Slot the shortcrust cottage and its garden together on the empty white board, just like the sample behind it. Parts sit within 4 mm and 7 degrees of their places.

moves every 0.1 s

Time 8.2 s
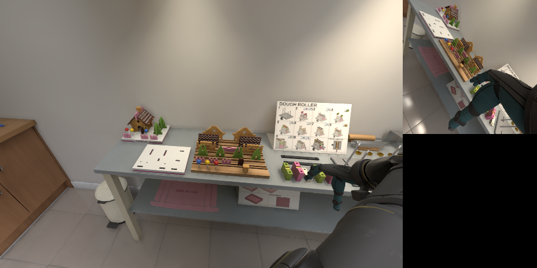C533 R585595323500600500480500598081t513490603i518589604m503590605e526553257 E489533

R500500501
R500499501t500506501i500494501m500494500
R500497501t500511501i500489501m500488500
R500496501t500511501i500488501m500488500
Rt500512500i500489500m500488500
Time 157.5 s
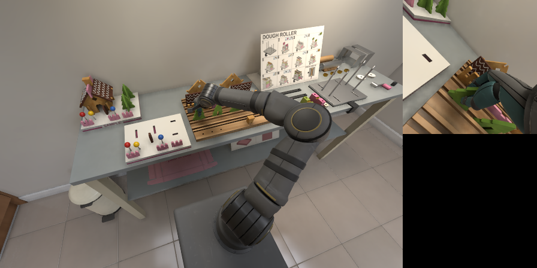C552 R495641388500600500470500595003t513531605i518546605m504547606e560575311 E482552

R485477499
R470480497
R455485496e474495514
R445491494e467498518
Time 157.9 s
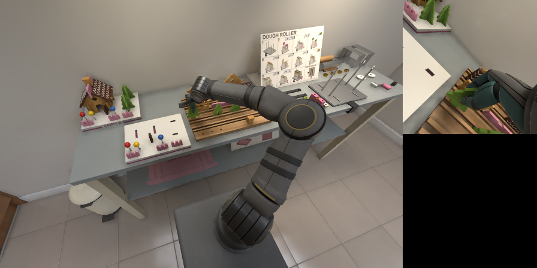C552 R488634387500600499470500595003t513531605i519546605m503546606e555573313 E482552

R442494495e464500519
R447498495e465502517
R457501496e470503514
R473506497e481504510
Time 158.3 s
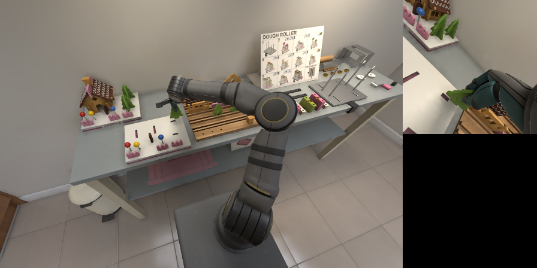C552 R467633385500600499470501595000t513534604i518545605m503545605e542573319 E482552

R486509499
R496508499
hold
hold
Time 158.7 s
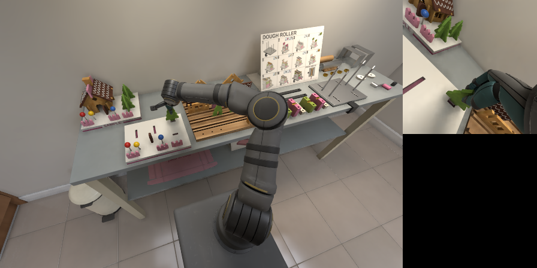C552 R463636385500600499470500595000t513534604i518545605m503545605e540574321 E482552

hold
hold
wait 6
R500498501499500499500
R499496501498500499500
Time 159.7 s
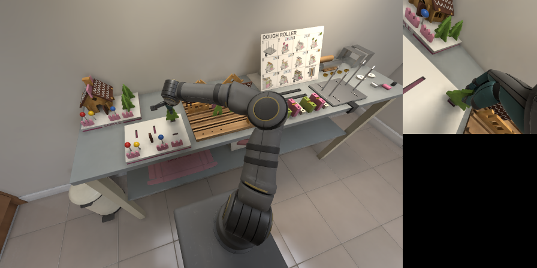C552 R463635385500600499470501595000t513534604i518545605m503545605e540574321 E482552

R499494502496500498500
R499493502495500497500
R499493502495500497500
R499494501
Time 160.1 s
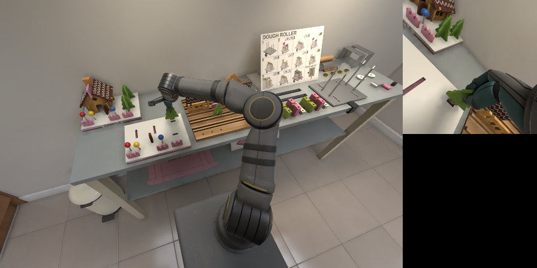C552 R463633385504600493470508595000t513534604i518545605m503545605e538575322 E482552

R500496501498500499500
hold
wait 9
R500500500
R500502500
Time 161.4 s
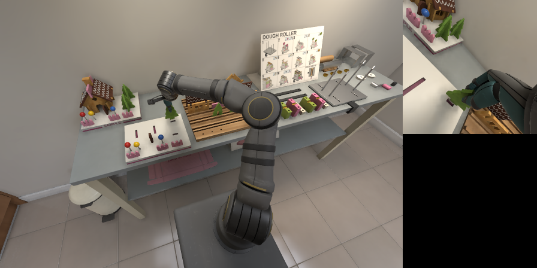C552 R463632385504600492470509595000t513534604i518545605m503545605e537576322 E482552

R501504501499500500500
R501506501
R501506501
R500506500
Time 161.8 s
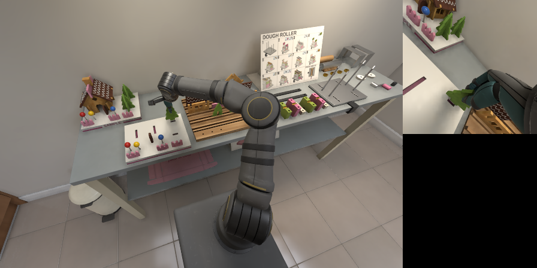C552 R463634385504600491470510595000t513534604i518545605m503545605e537576323 E482552

R500505500
R500505500
R501506500
R501506500
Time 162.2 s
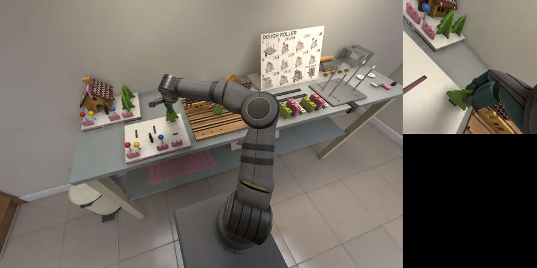C552 R463637385504600491470510595000t513534604i518545605m503545605e537577323 E482552

R501506500
R501506500
R500506500
R500505500
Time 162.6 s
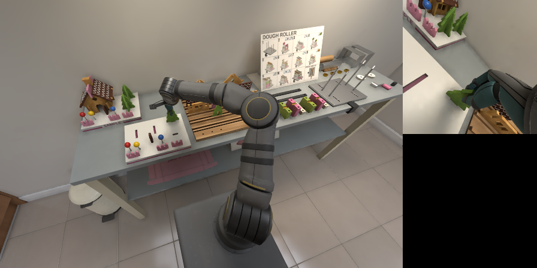C552 R463639385504600491470510595000t513534604i518545605m503545605e537577324 E482552

R500504500
hold
hold
hold
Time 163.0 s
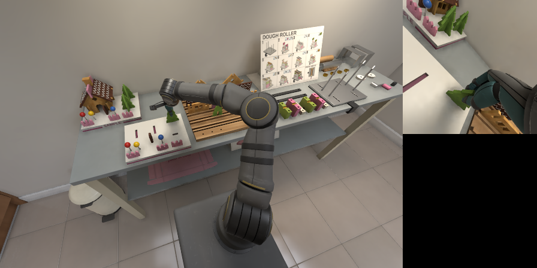C552 R463640385504600491470510595000t512534603i518545605m503545605e537577324 E482552

Rt501505499i499496499m500498499
Rt500499500i500499500m500499500
Ri500501500m500501500
Rt500498500i500502500m500502500
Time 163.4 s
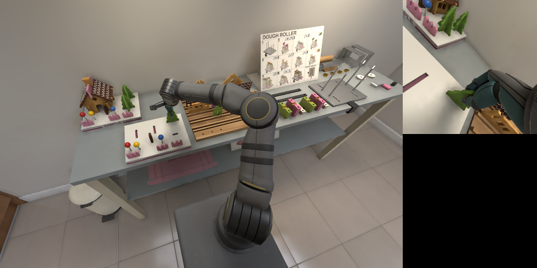C552 R463640385504600491470510595000t512533604i518546605m503546605e537577324 E482552

Rt500498500i500503500m500503500
Rt500497500i500503500m500503500
Rt501492501i500506500m500507500
Rt501490501
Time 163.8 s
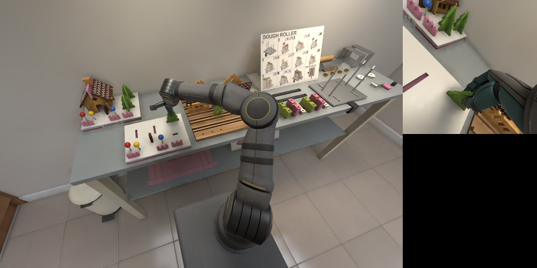C552 R463640385504600491470510595009t512529604i518550605m503551605e537577324 E482552

Rt501489501i500505500
Rt501491501
R500496500t501492501
R500489500
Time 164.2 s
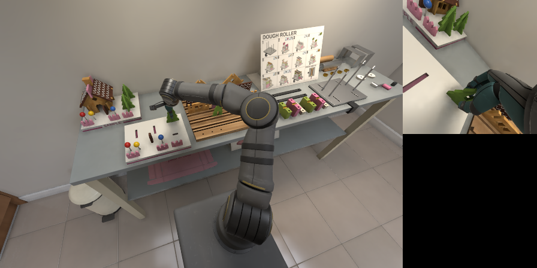C552 R463639385504600491470510595021t513520605i518554605m503554605e537577324 E482552

R501476501t500502500i499500500e502496497
R501461501t500505500e501493494
R505455501501500499500e501490492
R510458501502500497500e501489490
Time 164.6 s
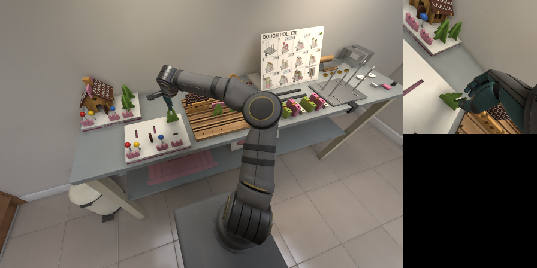C552 R463626386505600492470509595018t513524605i517554605m503554605e537575322 E482552

R520471502503500493500e504488490
R531486503505499488500e506488488
R539499505507499483500i500501500m500501500e507487487
R541509505509499480500e506489487
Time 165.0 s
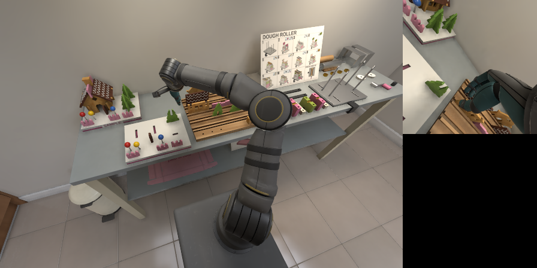C552 R475621387520598499470507595018t513524605i517554605m503554605e539570318 E482552

R541515505510499480500
R541518505510499480500
R541519505509499480500
R540520505509499479500
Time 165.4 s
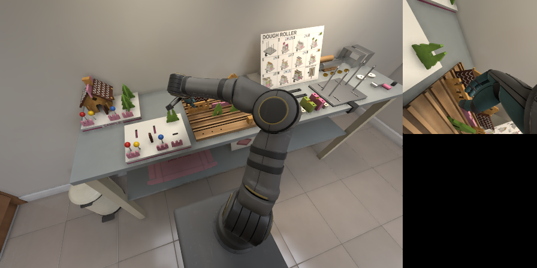C552 R491628389544589511470503595018t513524605i517555605m503555605e540566313 E482552

R541521506509499480500e501496496
R542522506508499482500e503498498
R537521505506500487500e505500499
R527518504503500492500
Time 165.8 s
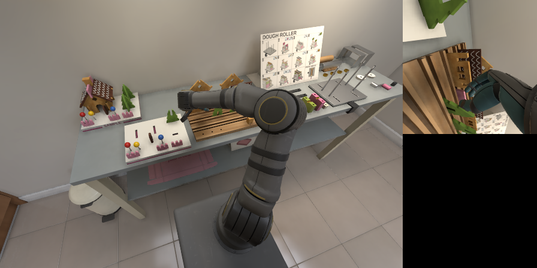C552 R505635391561577519470500595018t513524605i517555605m503555605e541565312 E482552

R516512503
R508506502
hold
hold
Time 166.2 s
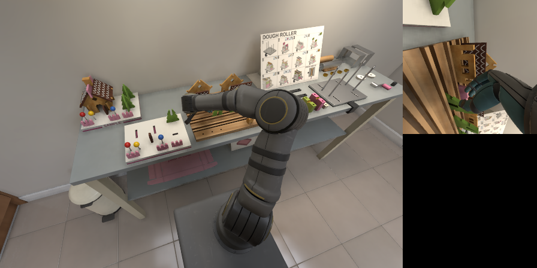C552 R508638392563575519470501595018t513524605i517555605m503555605e542566312 E482552

hold
hold
hold
hold
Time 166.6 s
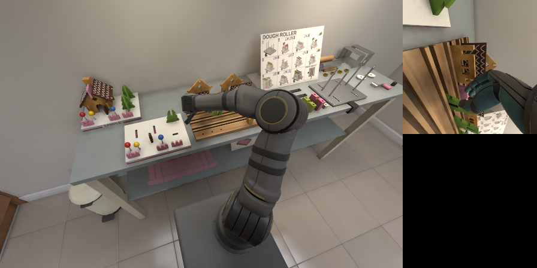C552 R508638392563575519470501595018t513524605i517555605m503555605e542566312 E482552

hold
hold
hold
hold
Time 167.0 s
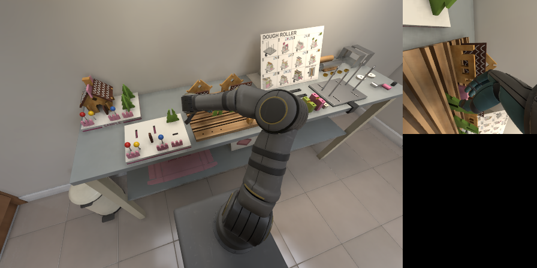C552 R508638392563575519470501595018t513524605i517555605m503555605e542566312 E482552

R503504501
R506508503
R511515504
R514519505t500503500i500499500m500497500
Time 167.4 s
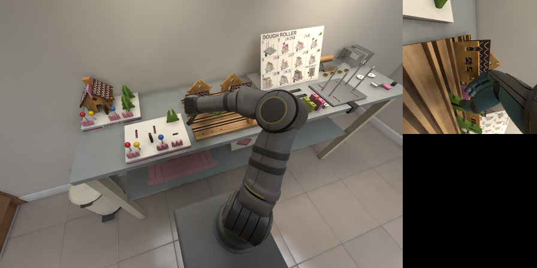C552 R511641393563575519470501595018t513524605i517555605m503555605e543567313 E482552

R514517504t500505500i500496500m500495500
R511512504501500500500t500505500
R506507502t500505500i500496500m500495500
Rt500505500i500496500m500495500
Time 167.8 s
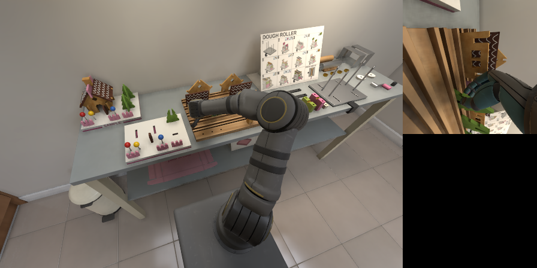C552 R514646394563575520470500595008t513530605i517551605m503549605e544568314 E482552

Rt499505500i500496500m500495500
Rt499500500i500496500m500500499
Rt500500499m500501499
Rt501508498i500498499m500497499
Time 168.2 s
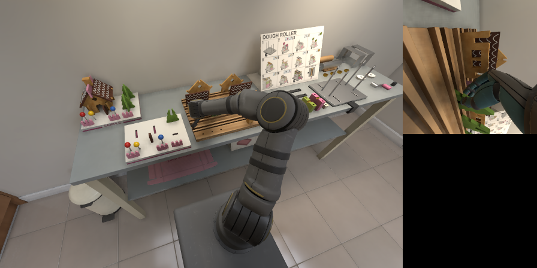C552 R514646394563575520470500595006t513529605i517548606m503549605e544568314 E482552

Rt501514496i500495498m500495499
Rt502517494i500493497m501494498
Ri500492497
Rt501514494m501494497
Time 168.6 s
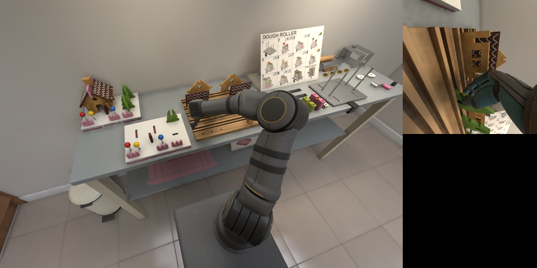C552 R514646394563575520470500595003t513532605i518548605m504548606e544568314 E482552

Rt501514495m500493497
Ri499492497
hold
hold
R500493500
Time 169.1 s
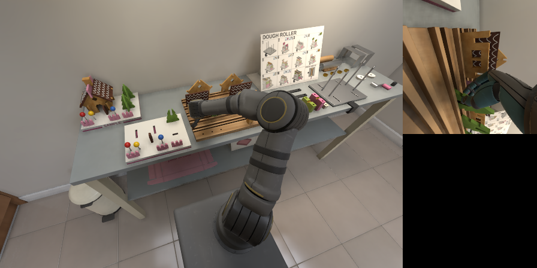C552 R514646394563575520470500595003t513532605i518548605m503548605e544568314 E482552

R500484500500499500500
R495473499500495500500e503489485
R490466497500490500500e504485479
R485468494500485500500
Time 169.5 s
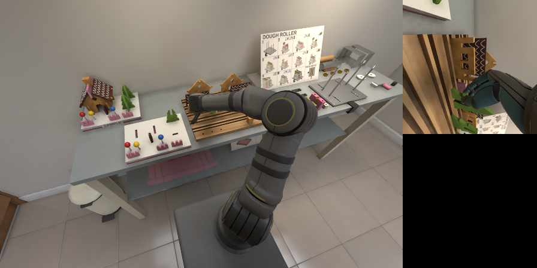C552 R512636393561575525462500593003t513532605i518548605m503547605e545565309 E482552

R483474493500481500500
R482482493500479500500
R482486493500478500500
R481488493499478500500e508494484
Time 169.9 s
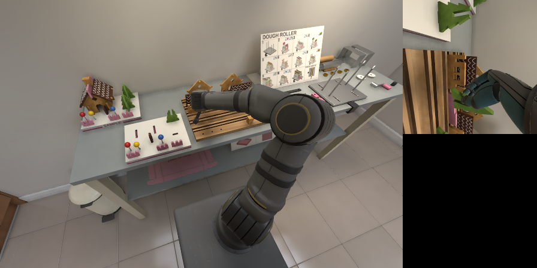C552 R505629391552575540439500580003t513532605i518548605m503547605e546559301 E482552

R481489493499478500500e510497487
R480490493500478500500
R480491493500478501500
R480491494500478501500
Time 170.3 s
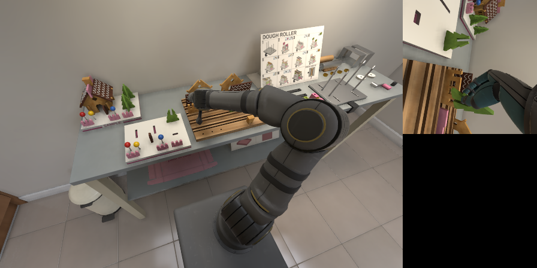C552 R497625389539575553420500560003t513532605i518548605m503547605e549559296 E482552

R480492494500478500500
R480493494500478500500
R480493493500478500500
R480493493500478500500
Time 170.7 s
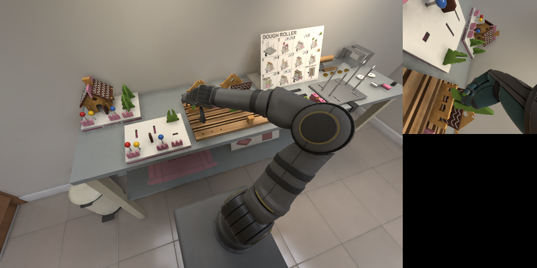C552 R489623387523575561406500535003t513532605i518548605m503547605e555561297 E482552

R480493494500478500500
R480494494500478500500
R480494494500477500500
R480494494500477500500
